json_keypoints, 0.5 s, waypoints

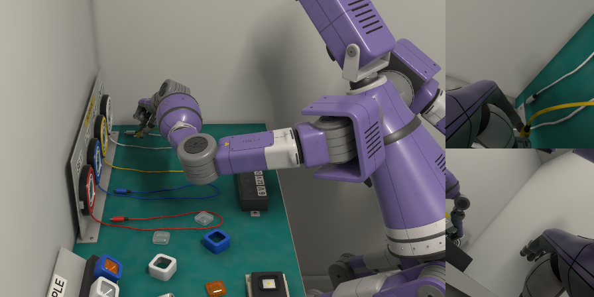R 298 -161 23, 93 16 -34, 34 6 94, 96, tips 15 -12 123, 21 106 124, 4 106 125, -13 107 122. L 708 191 79, 33 32 -89, -82 56 -10, 2, tips 15 -34 124, 16 -58 126, 6 -44 66, -10 -41 58. Base. Camera -412 1272 954, 52 -68 -52, -79 -61 2
{"right": {"points": [186.7, -180.0, 63.8, 278.1, -164.1, -31.9, 317.5, -157.6, 77.0], "thumb": [14.9, -12.1, 123.1], "index": [21.1, 105.7, 124.2], "middle": [3.9, 106.4, 125.3], "ring": [-12.6, 106.8, 121.6]}, "left": {"points": [668.3, 152.8, 185.5, 698.5, 197.5, 77.7, 716.9, 184.9, 79.9], "thumb": [15.0, -33.5, 124.5], "index": [15.8, -57.9, 125.8], "middle": [6.5, -44.0, 66.2], "ring": [-9.7, -41.4, 58.5]}, "base": [0.0, 0.0, 0.000]}

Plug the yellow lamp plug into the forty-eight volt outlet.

{"right": {"points": [186.3, -180.3, 64.0, 277.7, -164.6, -31.7, 317.0, -158.0, 77.2], "thumb": [14.9, -12.0, 123.1], "index": [21.1, 105.6, 124.3], "middle": [3.9, 106.3, 125.3], "ring": [-12.6, 106.7, 121.6]}, "left": {"points": [668.1, 156.3, 198.8, 695.3, 194.3, 87.9, 712.1, 183.6, 90.1], "thumb": [15.3, -40.5, 122.9], "index": [16.9, -50.8, 123.7], "middle": [6.4, -43.9, 66.4], "ring": [-9.7, -41.5, 58.5]}, "base": [0.1, -0.3, 0.000]}
